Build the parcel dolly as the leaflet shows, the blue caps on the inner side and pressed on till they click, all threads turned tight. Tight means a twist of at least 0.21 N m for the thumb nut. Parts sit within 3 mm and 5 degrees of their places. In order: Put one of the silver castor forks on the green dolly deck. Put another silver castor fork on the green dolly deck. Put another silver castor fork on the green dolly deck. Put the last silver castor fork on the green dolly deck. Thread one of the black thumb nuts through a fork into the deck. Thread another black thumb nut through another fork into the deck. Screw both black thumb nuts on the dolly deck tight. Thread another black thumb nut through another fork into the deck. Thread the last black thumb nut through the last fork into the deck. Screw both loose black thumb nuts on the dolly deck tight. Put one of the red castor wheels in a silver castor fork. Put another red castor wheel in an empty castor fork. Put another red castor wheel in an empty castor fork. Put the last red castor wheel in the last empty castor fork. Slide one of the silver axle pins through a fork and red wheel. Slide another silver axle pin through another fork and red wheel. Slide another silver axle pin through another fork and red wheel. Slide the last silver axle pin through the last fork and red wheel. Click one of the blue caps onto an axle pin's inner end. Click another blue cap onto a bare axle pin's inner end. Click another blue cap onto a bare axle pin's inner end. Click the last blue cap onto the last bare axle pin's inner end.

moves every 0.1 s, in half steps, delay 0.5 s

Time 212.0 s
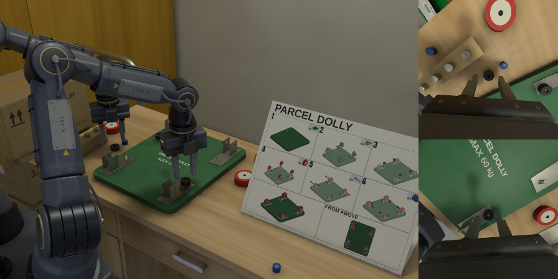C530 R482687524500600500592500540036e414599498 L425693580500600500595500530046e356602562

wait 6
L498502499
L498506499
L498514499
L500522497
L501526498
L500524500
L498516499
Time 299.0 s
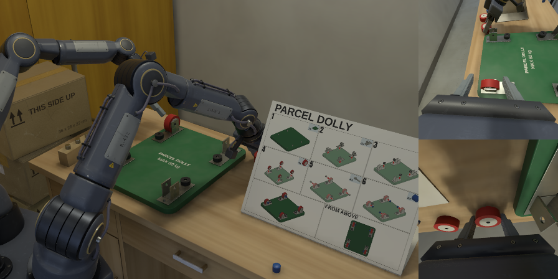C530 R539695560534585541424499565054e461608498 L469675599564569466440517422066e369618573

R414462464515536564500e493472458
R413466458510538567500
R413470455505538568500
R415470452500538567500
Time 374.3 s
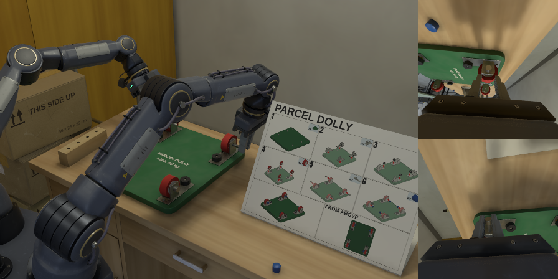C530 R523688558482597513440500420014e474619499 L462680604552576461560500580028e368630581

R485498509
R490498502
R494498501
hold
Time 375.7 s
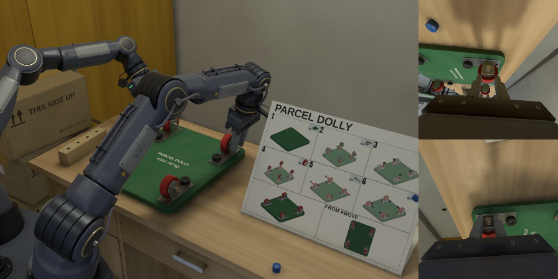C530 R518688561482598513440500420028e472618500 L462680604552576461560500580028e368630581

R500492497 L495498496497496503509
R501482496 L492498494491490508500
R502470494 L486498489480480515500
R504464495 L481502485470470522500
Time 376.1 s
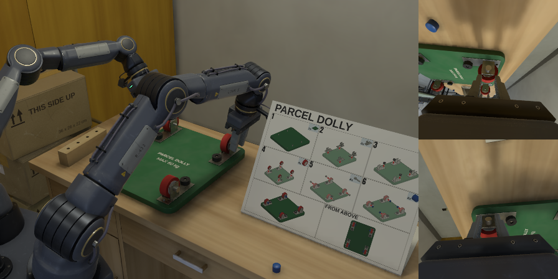C530 R518688561482598513440500420028e472618500 L462680604552576461560500580028e368630581

R504468495 L477506481462460528500
R503476497 L472510480454454535500
R500488497 L471510479454452538500
L472510480455452541500
R500498497 L471510482455454543500
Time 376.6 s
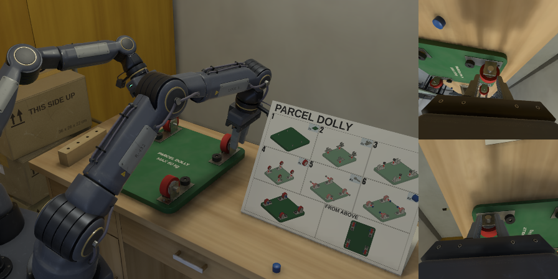C530 R518684561482598513440500420028e472617499 L460680602550576458551512585037e367629581

L471510482455454543500
L469508481456454545500
L468506482458454546500
L468506482458456549500
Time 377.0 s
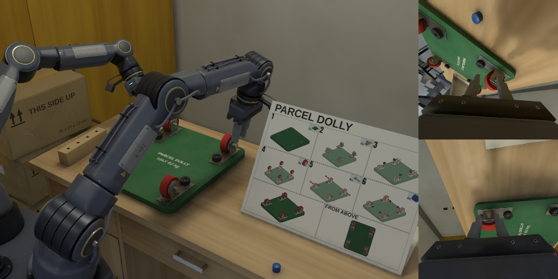C530 R519680560482598513440500420028e472617499 L455682598547574451515548586037e365627581

L470506483460456550500e497504503
L467504484460456553500e497504503
L466504485461458551500
L467504487463458552500
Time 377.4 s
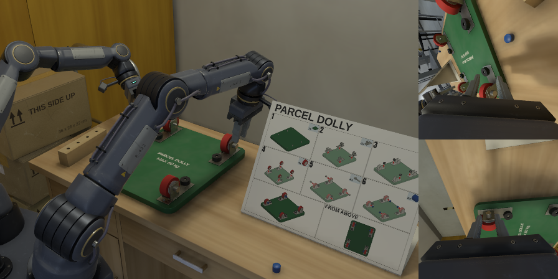C530 R519680560482598513440500420028e472617499 L449684595542571443469570564037e365626580

L468506485463458555500
L467506487464460558500
L467508487466460558500
L472512490470464553500
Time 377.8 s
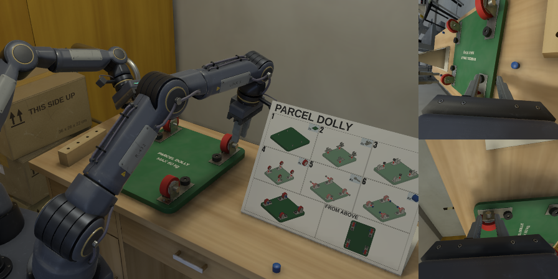C530 R519680560482598513440500420028e472617499 L443686592536567435429565528037e364626580

L476514491475472544500
L484514495481480533500
L490510497490488522500
L497504497495494509500
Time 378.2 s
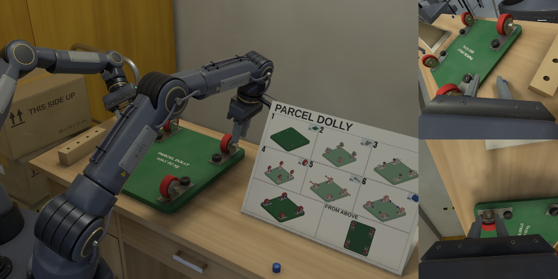C530 R519680560482598513440500420028e472617499 L436687589531562428407534489037e365625580

hold
hold
hold
hold
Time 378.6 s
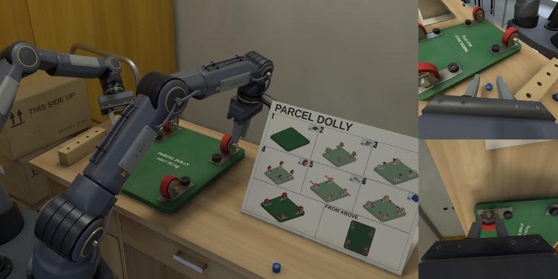C530 R519680560482598513440500420028e472617499 L432690588527559424405503468037e366627580

hold
hold
L498502499
L498506499
L498514499
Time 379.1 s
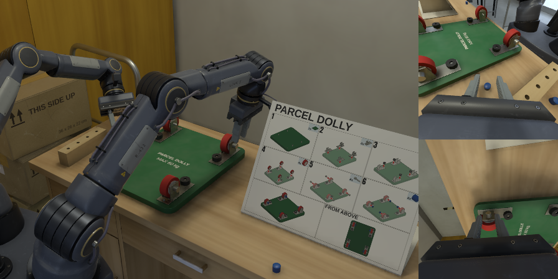C530 R519680560482598513440500420028e472617499 L432691588527558423406500467037e366627580

L498522499
L498526499
L498524499
L498518499
L498510499
hold
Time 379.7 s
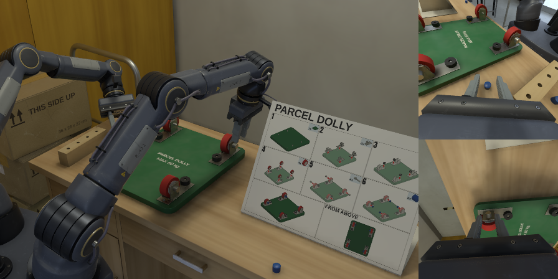C530 R519680560482598513440500420028e472617499 L432694588527558423406500467037e366628581

hold
L498498499502500501463
hold
L500498497500500500500
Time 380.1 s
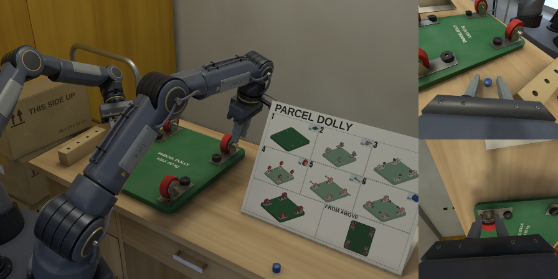C530 R519680560482598513440500420028e472617499 L432698588527558423406500467037e367630582

hold
hold
hold
hold
hold
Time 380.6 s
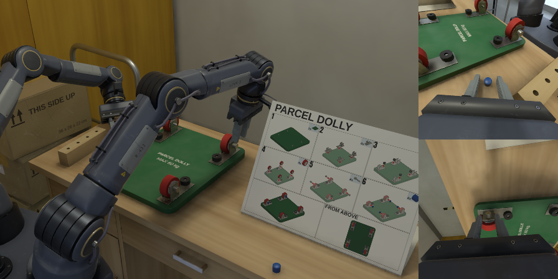C530 R519680560482598513440500420028e472617499 L432698588526559424406500467037e367630581

R502500494 L500492500
R508502491500500500472 L504482498501502498500
R516506487498500499500e503510505 L514470496506506489500
R518508484e505512507 L527462496512512479500
R517508485 L542462495520520465500
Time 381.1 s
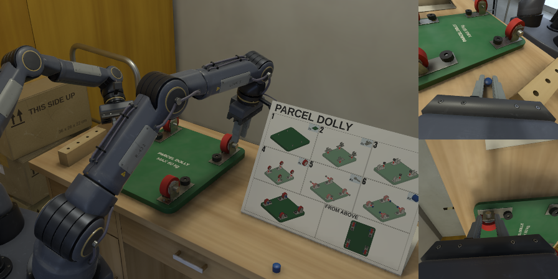C530 R519680560482598513440500420028e472617499 L432698588527559424406500467017e367630581

R513506487 L555464493529526454500
L562472490534532448500
R500500497500500497500 L566476489538536446500
L566480489540536447500
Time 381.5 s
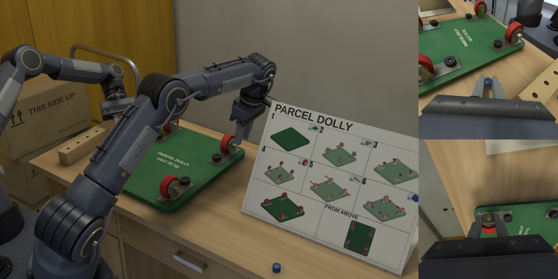C530 R522682558483598513440500420016e473618499 L435693588528560425405508471017e367628580

L566478489541538446500
L564478487541540449500
L561480488543540453500
L562478486546540452500
